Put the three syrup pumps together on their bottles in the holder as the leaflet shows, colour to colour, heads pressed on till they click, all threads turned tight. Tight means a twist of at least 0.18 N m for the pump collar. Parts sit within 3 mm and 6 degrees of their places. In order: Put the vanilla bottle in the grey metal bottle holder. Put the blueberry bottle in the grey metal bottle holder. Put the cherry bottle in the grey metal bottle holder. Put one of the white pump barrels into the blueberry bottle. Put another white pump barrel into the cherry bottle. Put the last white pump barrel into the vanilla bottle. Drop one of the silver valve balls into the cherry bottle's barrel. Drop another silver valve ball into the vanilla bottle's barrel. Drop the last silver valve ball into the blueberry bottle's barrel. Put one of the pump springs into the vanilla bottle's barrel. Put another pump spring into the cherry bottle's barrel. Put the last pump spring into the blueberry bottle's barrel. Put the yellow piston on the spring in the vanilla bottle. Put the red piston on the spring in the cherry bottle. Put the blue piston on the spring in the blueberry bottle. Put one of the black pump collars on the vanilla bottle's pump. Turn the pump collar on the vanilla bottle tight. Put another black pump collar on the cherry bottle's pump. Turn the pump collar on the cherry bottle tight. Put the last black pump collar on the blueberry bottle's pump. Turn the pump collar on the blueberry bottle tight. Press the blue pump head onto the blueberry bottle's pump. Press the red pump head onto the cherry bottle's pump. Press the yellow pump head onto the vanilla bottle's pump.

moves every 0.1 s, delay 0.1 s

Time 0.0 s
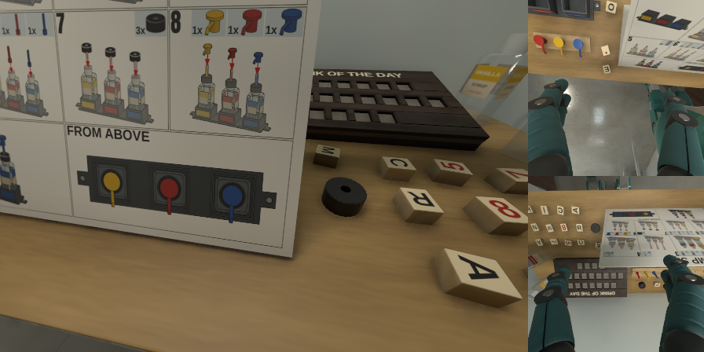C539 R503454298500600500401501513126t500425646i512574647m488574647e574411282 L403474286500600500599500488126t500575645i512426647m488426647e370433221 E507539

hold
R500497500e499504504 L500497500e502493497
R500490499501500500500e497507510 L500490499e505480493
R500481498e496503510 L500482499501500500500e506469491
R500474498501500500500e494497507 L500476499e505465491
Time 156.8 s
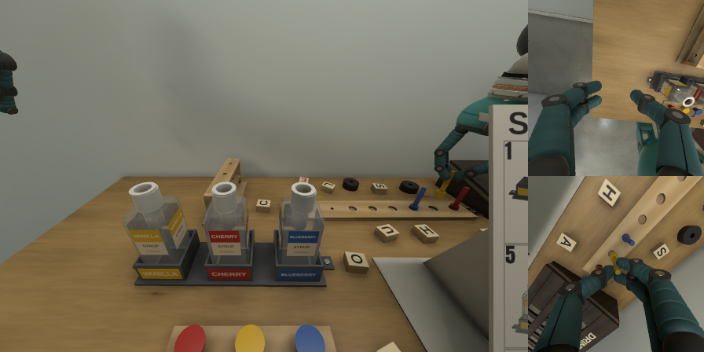C530 R603548329495600505430493571000t500491645i512509647m488504646e625463260 L410511311500600500600500508040t500529645i512472647m488472646e374449246 E500530

R458471490e495481502
R451480488499499500500
R449487487
R448488489500499500500t500504499
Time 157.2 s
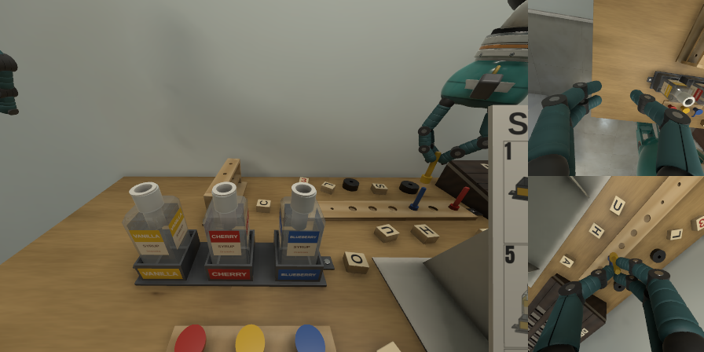C530 R583536325495600505429493570000t500490645i512508647m488503646e623456260 L410511311500600500600500508040t500529645i512472647m488472646e374449246 E500530

R448489488
R448489487e481492517
R448490488e479491518
R448490488499499501500e476494519
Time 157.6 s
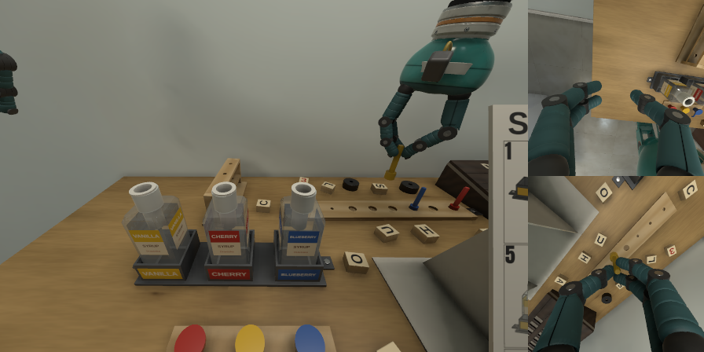C530 R560531320495600505428493569000t500490646i512508647m488503646e617453266 L410511311500600500600500508040t500529645i512472647m488472646e374449246 E500530

R448490488e474495519
R448488488500499500500
R448491487500499500500
R448489488
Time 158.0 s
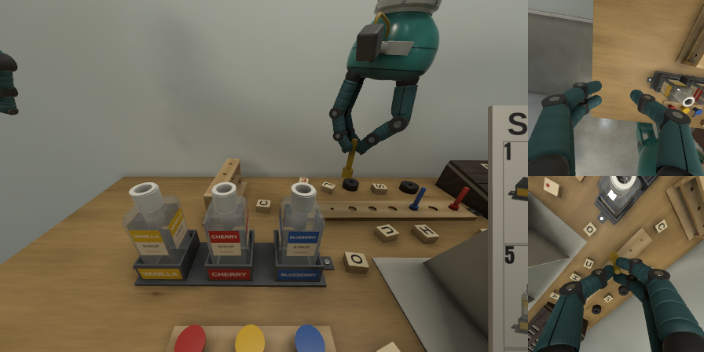C530 R537527315495600504427493568000t500490646i512508647m488503646e605450275 L410511311500600500600500508040t500529645i512472647m488472646e374449246 E500530

R449489488500499501500e464492516
R449489488
R448490488500499500500
R448490488
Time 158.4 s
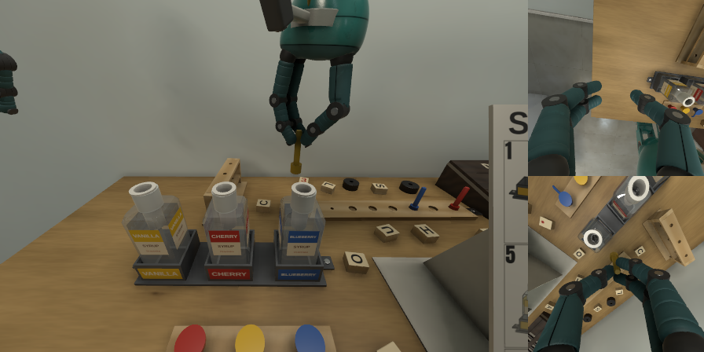C530 R514522310494600505426493567000t500490646i512508647m488503646e589447283 L410511311500600500600500508040t500529645i512472647m488472646e374449246 E500530

R448490488
R448491488e453494505
R448491487500499501500e451494502
R448492488e451497500
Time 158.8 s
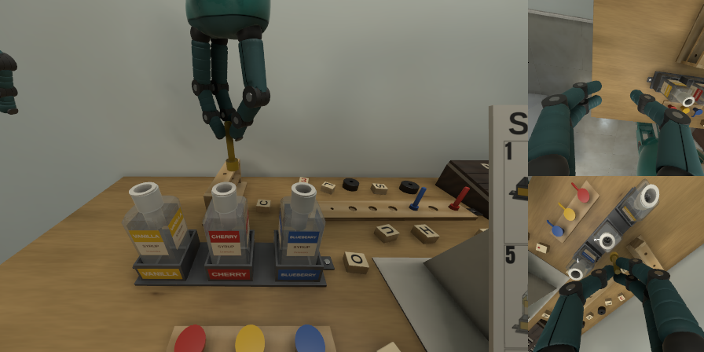C530 R491518304495600505426493567000t500490646i512508647m488503646e568446287 L410511311500600500600500508040t500529645i512472647m488472646e374449246 E500530

R449495488500499500500e451501498
R453498489500499500500e454503496
R465504492e466505496
R479510495
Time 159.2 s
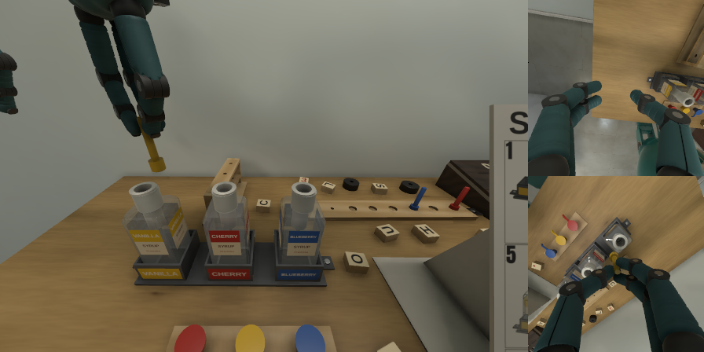C530 R469516300495600504425493566000t500490646i512508647m488503646e547445286 L410511311500600500600500508040t500529645i512472647m488472646e374449246 E500530

R491508498
R498504500
hold
hold
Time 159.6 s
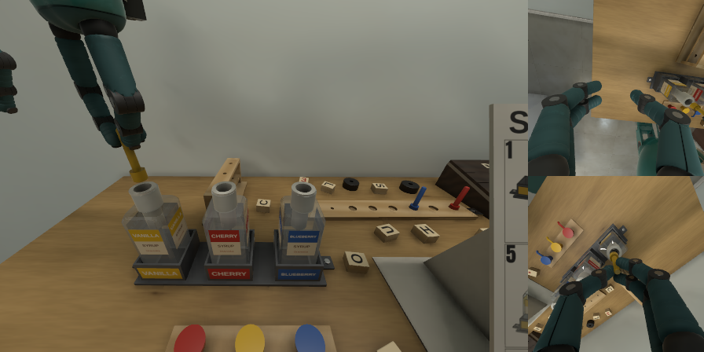C530 R465519299494600505425493566000t500490646i512508647m488503646e541447285 L410511311500600500600500508040t500529645i512472647m488472646e374449246 E500530

hold
R500508500501500501500
R499514500 L500500500
R499515499
R499512500
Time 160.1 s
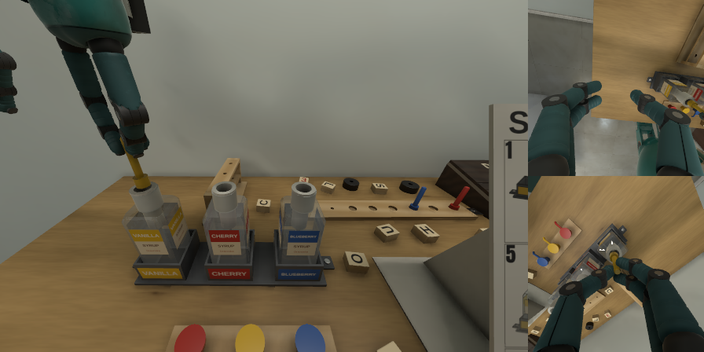C530 R465522299493600506425491566000t500490646i512508647m488503646e542449286 L410511311500600500600500508040t500529645i512472647m488472646e374449246 E500530

R500508500
R500504500
hold
hold
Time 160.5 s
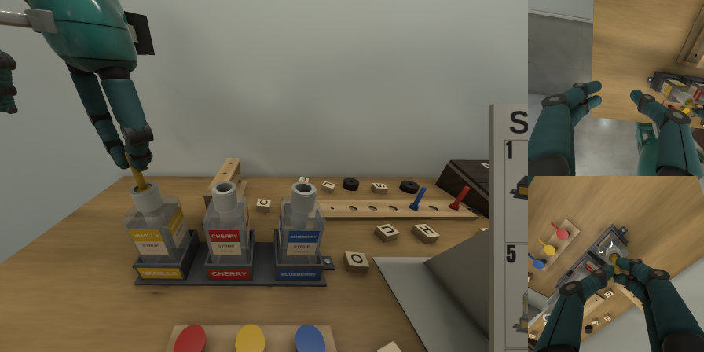C530 R465526299493600506425491566000t500490646i512508647m488503646e541451286 L410511311500600500600500508040t500529645i512472647m488472646e374449246 E500530

hold
Rt500502499i500497499
Rt500499500i500499500
Rt500498500i500502500m500502500
Rt500497500i500503500m500503500
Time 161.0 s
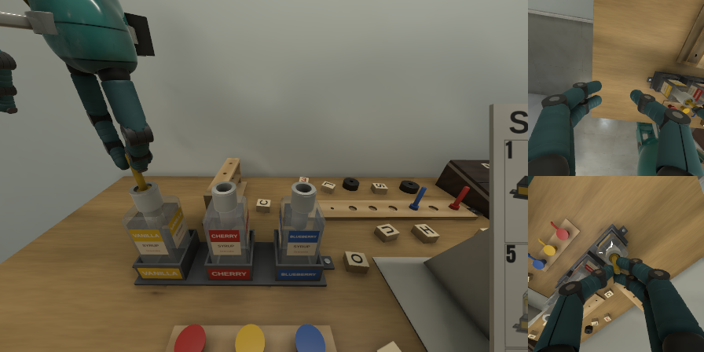C530 R465526299493600506425491566000t500489646i512509648m488503646e541451286 L410511311500600500600500508040t500529645i512472647m488472646e374449246 E500530

Rt500497500i500504500m500505500
Rt500493500i500508500m500511501
Ri500508499m500512501
Ri500506499
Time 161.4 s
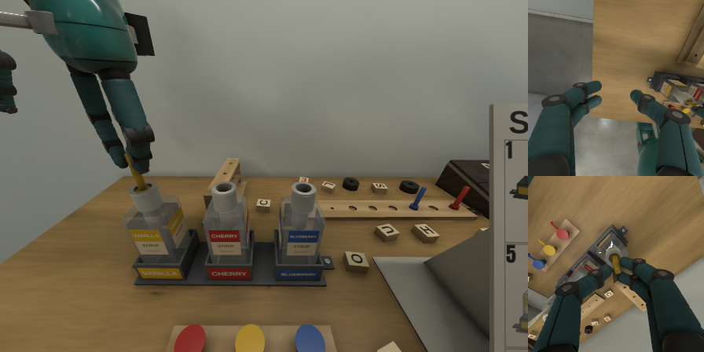C530 R465526299493600506425491566011t500484646i512514648m488510646e541451286 L410511311500600500600500508040t500529645i512472647m488472646e374449246 E500530

hold
Rm500503500
hold
hold
R500495500
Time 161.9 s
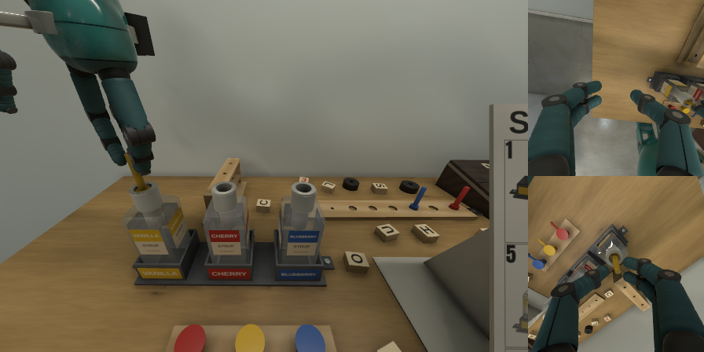C530 R465526299493600506425491566020t500481646i512518647m488518646e541451286 L410511311500600500600500508040t500529645i512472647m488472646e374449246 E500530

R500487500
R506480501
R517477503e519484500
R531484507e530485502
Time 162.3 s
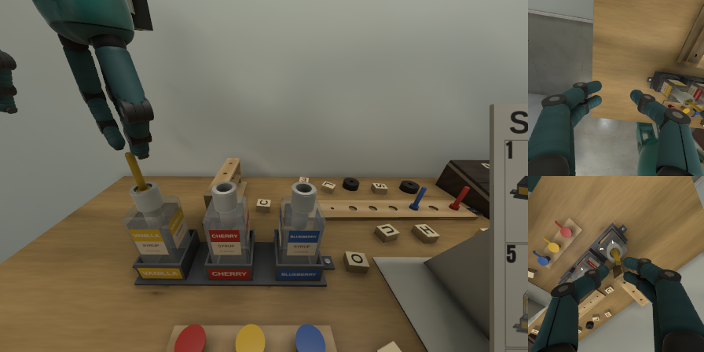C530 R467519299493600506425491566020t500481646i512518647m488518646e543449286 L410511311500600500600500508040t500529645i512472647m488472646e374449246 E500530

R543497509500501500500
R549508511
R550511511500501500500
R551511511
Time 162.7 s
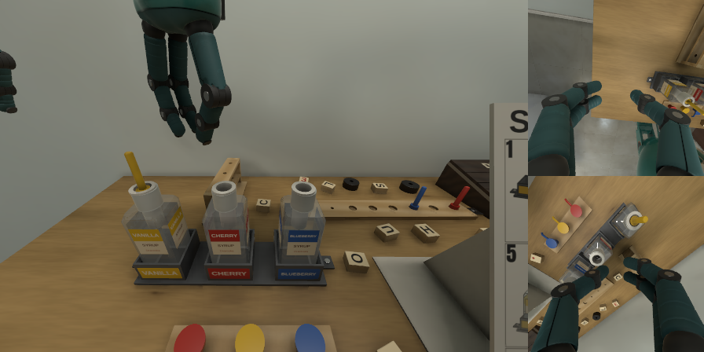C530 R486519303493600506426491566020t500481646i512518647m488518646e559445287 L410511311500600500600500508040t500529645i512472647m488472646e374449246 E500530

R550510511500501499500e544502495
R550511511500502499500e542501492
R550511511e542503490
R550511511e540506489
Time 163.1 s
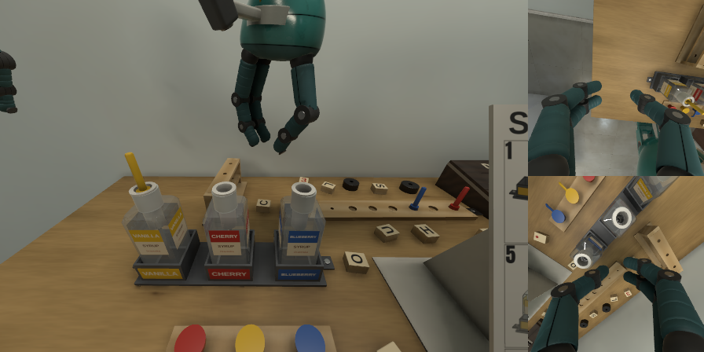C530 R508524308493600506427491568020t500481646i512518647m488518646e580447285 L410511311500600500600500508040t500529645i512472647m488472646e374449245 E500530

R550511512500501500500e539506486
R550510512e538505484
R550510511500501499500e535505483
R550512510499501499500e533507483
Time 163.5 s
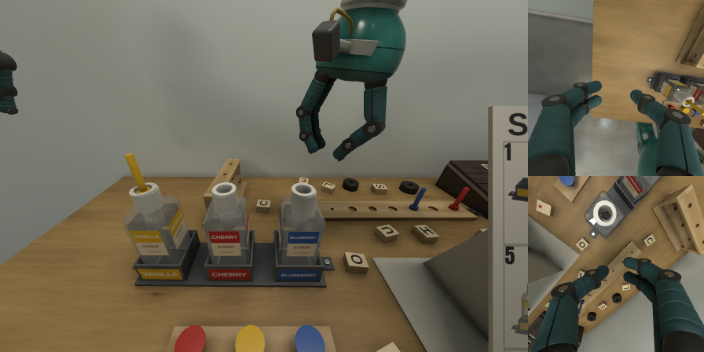C530 R531528313493600506428491569020t500481646i512518647m488518646e598449279 L410511311500600500600500508040t500529645i512472647m488472646e374449245 E500530

R550510512500501500500e531505481
R550511512500502500500e528506481
R550510511e525505481
R550511511500501499500e522505481
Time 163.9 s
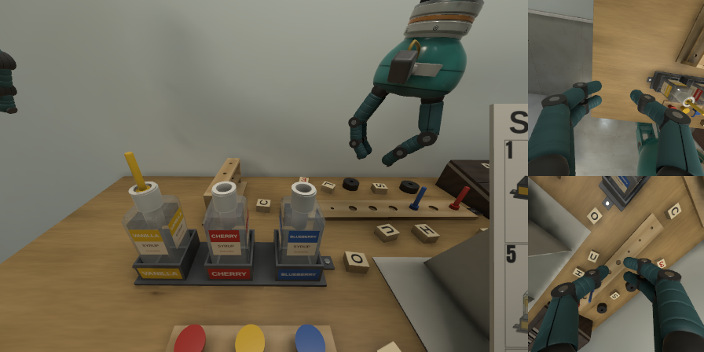C530 R553533317494600506429491570020t500481646i512518647m488518646e612452271 L410511311500600500600500508040t500529645i512472647m488472646e374449245 E500530

R550511512e520506482
R550510512500501500500e517506484
R551512510e515506486
R550509512501501499500
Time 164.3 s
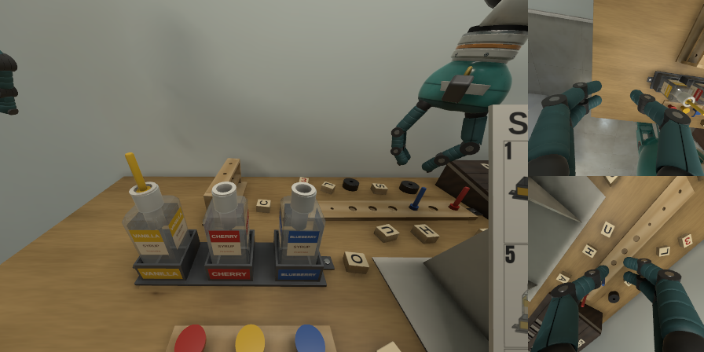C530 R576538322494600505430492571020t500481646i512518647m488518646e621455263 L410511311500600500600500508040t500529645i512472647m488472646e374449246 E500530

R550510512501502499500
R550511511
R550511511500501500500
R549512511
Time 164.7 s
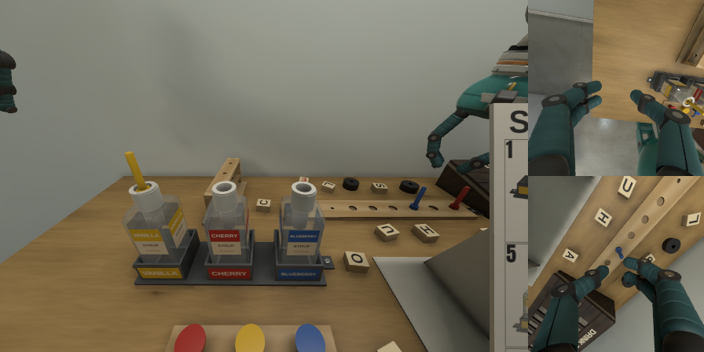C530 R598543326495600506432492572020t500481646i512518647m488518646e626458258 L410511311500600500600500508040t500529645i512472647m488472646e374449246 E500530

R547513511500501499500e500509501
R537516508e498509504
R521518505
R509517502
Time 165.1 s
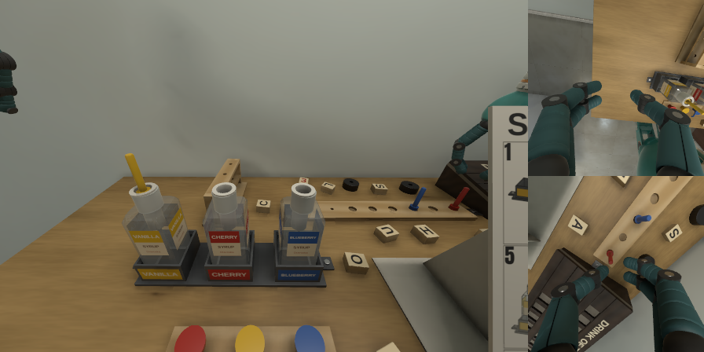C530 R617549330495600505432493573020t500481646i512518647m488518646e626462258 L410511311500600500600500508040t500529645i512472647m488472646e374449245 E500530

R503507502
R501502500
hold
hold
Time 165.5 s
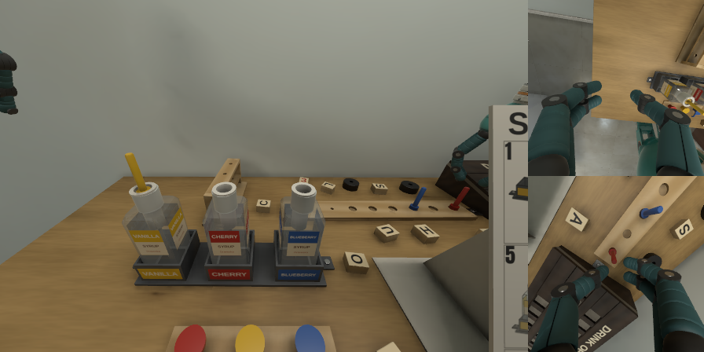C530 R618553330495600505432493573020t500481646i512518647m488518646e626465259 L410511311500600500600500508040t500529645i512472647m488472646e374449246 E500530

hold
R500507499
R501515497
R501518498
R500516499
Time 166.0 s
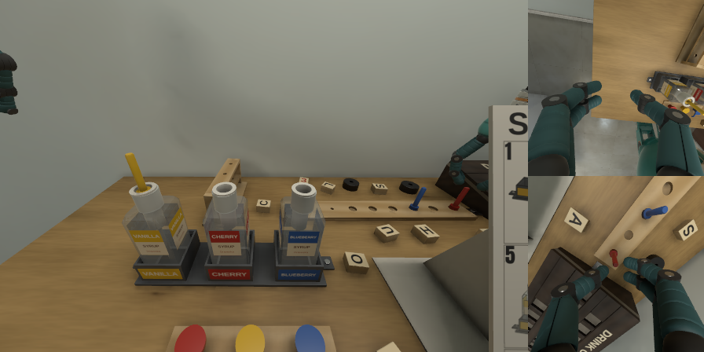C530 R618556330495600505432493573020t500481646i512518647m488518646e626467259 L410511311500600500600500508040t500529645i512472647m488472646e374449246 E500530

R499510500
R500505500
R501501500500501500500
hold
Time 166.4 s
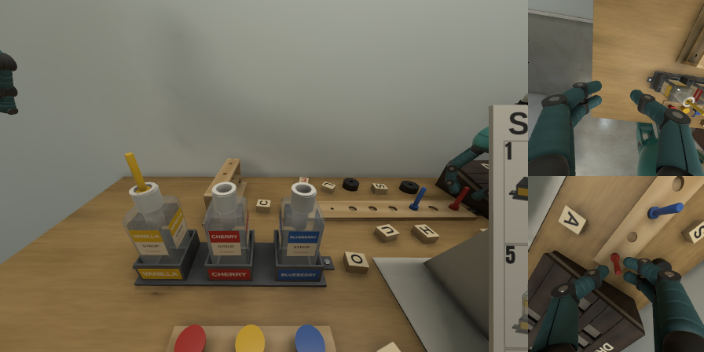C530 R618561330495600506432493573020t500481646i512518647m488518646e625469259 L410511311500600500600500508040t500529645i512472647m488472646e374449246 E500530

hold
R501500501t500505500i500495500m500496500
R502500502t500506500
Ri500494500m500495500
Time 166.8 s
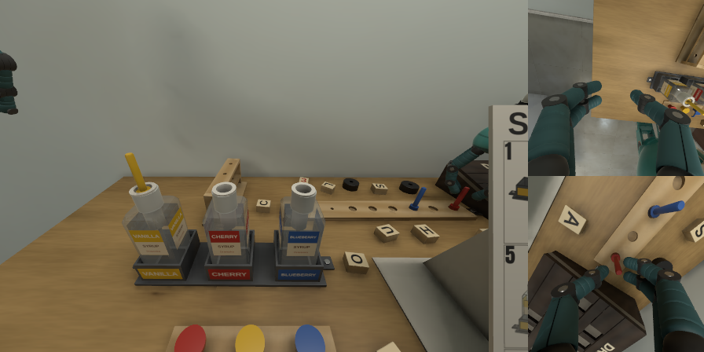C530 R619561330495600505433493574019t500482646i512518647m488518646e625469259 L410511311500600500600500508040t500529645i512472647m488472646e374449246 E500530

Rt500506500i500494500m500495500
Rt500506500i500494500m500495500
Rt500506500i500494500m500495500
Rt500503500i500497500m500495500
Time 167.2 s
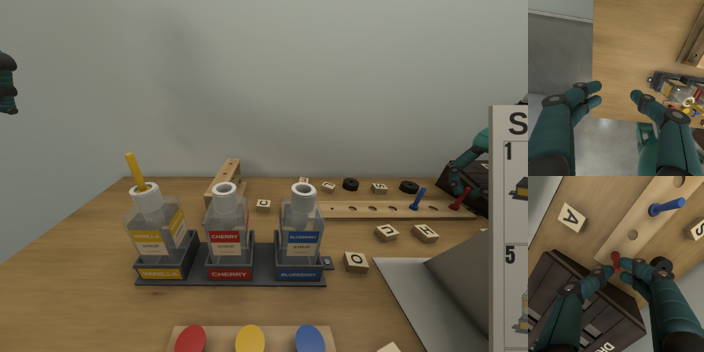C530 R619561330495600505433493574005t500489646i512511647m488512647e625470260 L410511311500600500600500508040t500529645i512472647m488472646e374449246 E500530

Rt500500499i500499499m500495500
Rm500495500
Rt500505498i500495498m500499499
Rt500508498i500494498m500499499
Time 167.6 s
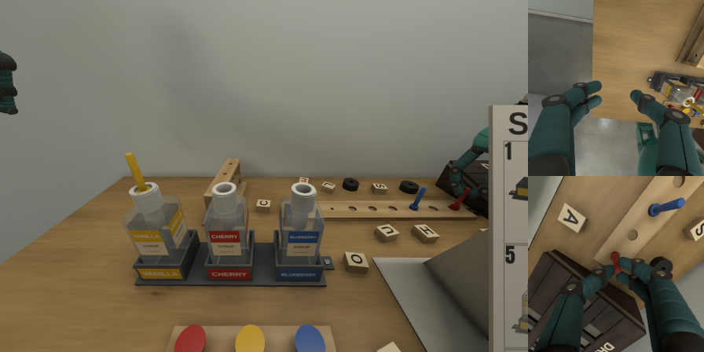C530 R619561330495600505433493574002t500490646i512511647m488506647e625470260 L410511311500600500600500508040t500529645i512472647m488472646e374449246 E500530

R500499500
R500493500t500505498i500493498
R499486500i500493498
R491479497
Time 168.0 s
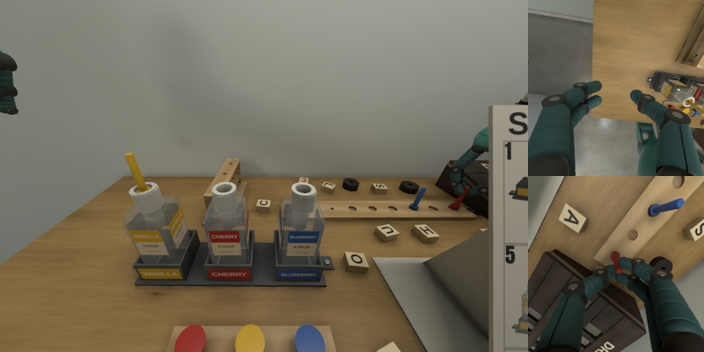C530 R619559330495600505433493574000t500493646i512511648m488506646e625469259 L410511311500600500600500508040t500529645i512472647m488472646e374449246 E500530

R481474494e503481495
R469472492e502479494
R459474490e500482497
R455476488
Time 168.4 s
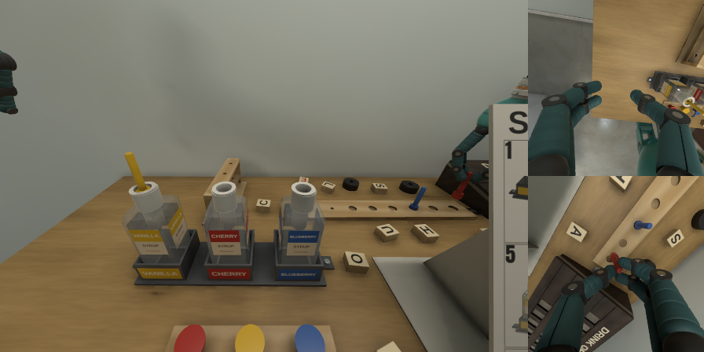C530 R611549328495600506433493574000t500493645i512511648m488506646e627461257 L410511311500600500600500508040t500529645i512472647m488472646e374449246 E500530

R453479487
R453480488499499500500
R452483487
R451485487e489491511
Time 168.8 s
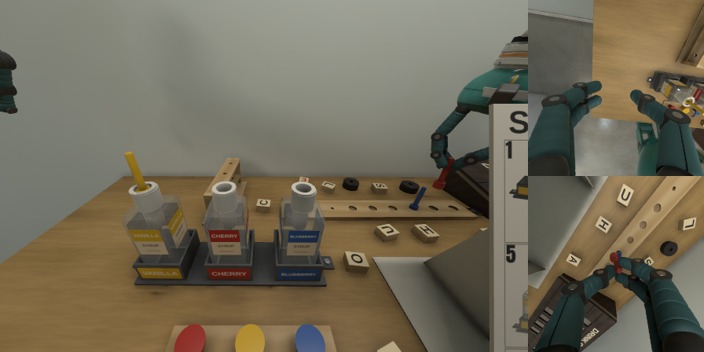C530 R590539323496600506433493573000t500493645i512511648m488506646e625456257 L410511311500600500600500508040t500529645i512472647m488472646e374449246 E500530

R450485487e487489512
R451486487e485491514
R451486487e483493516
R451486487e481493517
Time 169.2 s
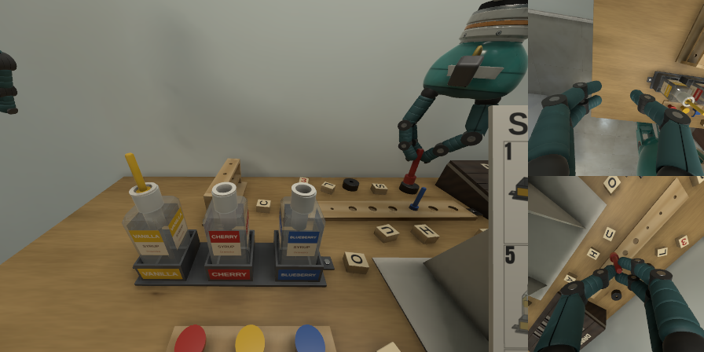C530 R568532317496600506432493573000t500493645i512511648m488506646e620452262 L410511311500600500600500508040t500529645i512472647m488472646e374449245 E500530

R451486487e478492518
R451486487e475492519
R451486487e472492519
R451486487499500501500e469491519
